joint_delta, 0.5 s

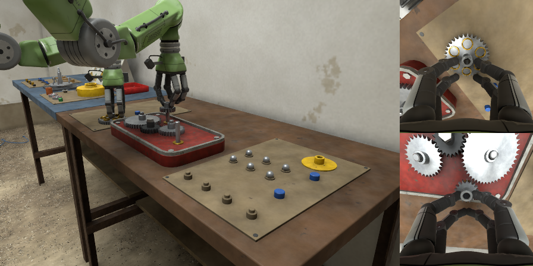R joints -24 11 16 81 126 140 51, 489 -19 874, 0 0 -100, -16 99 0, 15, tips 18 -15 146, 18 16 146, -18 5 142, -18 -5 142. L joints -3 -19 26 96 133 130 16, 390 183 818, 0 0 -100, 50 87 0, 27, tips 18 21 147, 18 -22 147, -18 -22 147, -18 22 146. Torso joints 771. Base. Camera -10 -783 1082, 59 74 -32, 78 -62 -1

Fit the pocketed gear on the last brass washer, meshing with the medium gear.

R500509465490547434547485t500524487i500465480m500477486r500523486 L500502493498508488508485t500494500i500507500m500507500r500493500 B500500500
